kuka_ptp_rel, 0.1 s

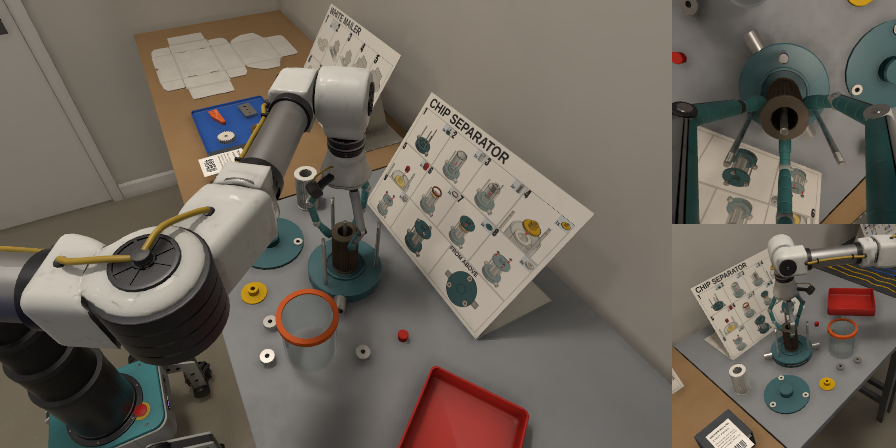R joints 92 35 -89 89 90 -92 -33, 653 -175 121, 0 0 -100, 5 100 0, 47, tips 0 -29 198, 26 16 199, -25 16 199. Torso joints 372. Base. Camera 421 -658 705, 28 64 -72, 91 -41 -1

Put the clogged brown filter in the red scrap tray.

PTP_REL {A1 0.70, A2 0.02, A3 0.44, A4 0.00, A5 0.56, A6 -0.85, A7 0.02}
GRIP(32.1)
SET_thumb({thumb_x 0.0, thumb_y -3.4, thumb_z 0.9})
SET_index({index_x 3.5, index_y 2.2, index_z 1.5})
SET_middle({middle_x -3.1, middle_y 2.1, middle_z 1.5})
